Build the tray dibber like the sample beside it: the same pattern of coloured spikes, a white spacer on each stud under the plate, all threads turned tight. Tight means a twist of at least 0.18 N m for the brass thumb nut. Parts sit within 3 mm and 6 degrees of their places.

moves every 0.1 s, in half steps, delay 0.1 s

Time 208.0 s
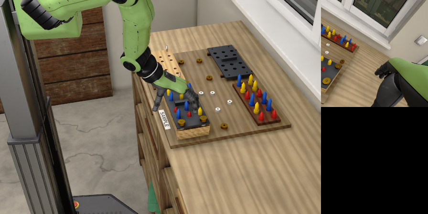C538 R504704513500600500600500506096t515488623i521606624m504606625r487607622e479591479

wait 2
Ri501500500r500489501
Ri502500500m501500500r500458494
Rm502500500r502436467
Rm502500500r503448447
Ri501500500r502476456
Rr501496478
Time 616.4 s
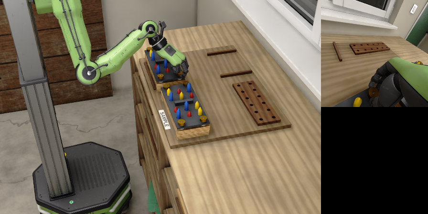C538 R512745626515597519577500437020t509529624i524563626m504564625r489543555e424724597

Rt504492500i500509499m501508500r500498504
Rt504493500m502506500r501497506
Rt504496500i500506500r501498508
hold
Rt502500500r500500504
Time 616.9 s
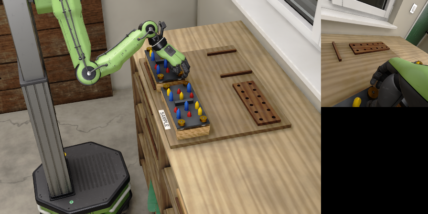C538 R512745626515597519577500436036t513522624i524572625m506572625r490540563e424724597

Rt501500501r500500503
hold
hold
R501480502498502501500
R501462502497502503500t501500500
R502460501490494507500
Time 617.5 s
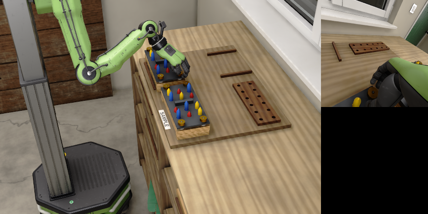C538 R512741626515597518577500436036t514522625i524572625m506572625r490540566e427724598

R502472501483484512500
R503478503481480514500
R503480503483478512500
R501478504484478509500
R501476504486480509500
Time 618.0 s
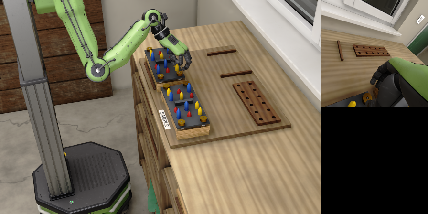C538 R512735626504600505586500449036t515522625i524572625m506572625r490540566e434723602

R501484502491488505500
hold
hold
hold
hold
hold
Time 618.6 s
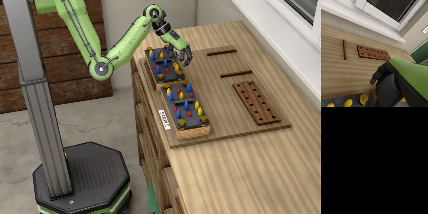C538 R512732626500600500589500455036t515522625i524572625m506572625r490540566e436723603

R498500501
hold
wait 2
B498500505
B492500519
R501500502 B485500537
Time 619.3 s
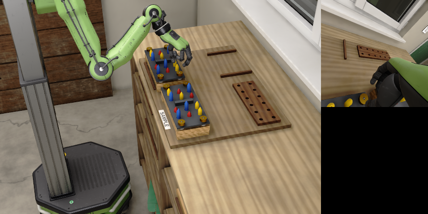C538 R512732627500600500590500456036t515522625i524572625m506572625r490540566e436723603

B480499550
B480499551
B484499541
B491500522
hold
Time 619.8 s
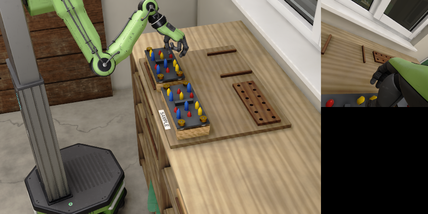C538 R507732646501600500596500471036t515521625i524572625m506572625r490540566e437723610

R502502499
hold
hold
hold
hold
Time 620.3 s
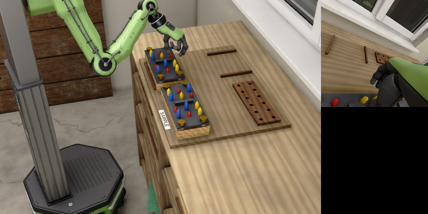C538 R508732646500600500596500471036t515521625i524572625m506572625r490540566e437723610

hold
R501478502500502500500
R497456505
R495460518498492501500
R492480534496476501500
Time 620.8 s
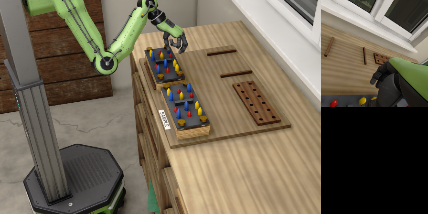C538 R507726647500600500596500472036t515521625i524572625m506572625r490540566e441722613

R491498540494468502500
R491508540494466502500
R490510536492466500500
R490510535492466500500
R492510534491466499500
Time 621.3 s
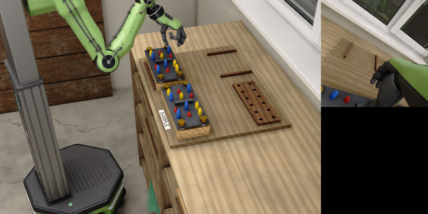C538 R505727657501600493600500503036t515522625i524572625m506572625r490540566e438725621

R492510534491466499500
R491508532489466499500
R491508532489468499500
R491508532491468497500
R491510532490466495500
